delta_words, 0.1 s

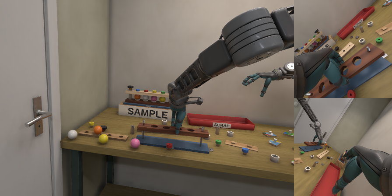R 620 166 1132, -50 87 0, -87 -50 3, 96, tips 15 -12 123, 21 106 124, 4 106 125, -13 107 122. L 159 322 851, -6 100 0, -22 -2 -98, 48, tips 15 -15 124, 21 -77 125, 4 -77 125, -13 -77 122. Base. Camera 1263, 1 22 98, 100 -6 0

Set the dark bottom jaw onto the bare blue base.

R right 0 L down 18 tipaway 0 close 15t505455484i499527493m500515496r500508498 B500500500
